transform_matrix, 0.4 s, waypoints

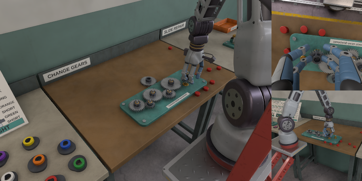R 596 -226 67, -2 -2 -100, -15 99 -1, 35, tips 19 -26 146, 18 26 147, -18 20 146, -18 -19 146. Base. Camera 169 477 608, 60 -50 -62, -64 -76 0
matrix: -0.988 -0.155 -0.023 0.596 -0.154 0.988 -0.019 -0.226 0.026 -0.015 -1.000 0.067; gripper: 0.035; thumb: 0.019 -0.026 0.146; index: 0.018 0.026 0.147; middle: -0.018 0.020 0.146; ring: -0.018 -0.019 0.146
base: 0.000 0.000 0.000

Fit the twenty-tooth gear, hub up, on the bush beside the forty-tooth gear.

matrix: -0.988 -0.155 -0.021 0.597 -0.154 0.988 -0.019 -0.226 0.024 -0.015 -1.000 0.052; index: 0.018 0.025 0.147; middle: -0.018 -0.005 0.135; ring: -0.018 0.006 0.136
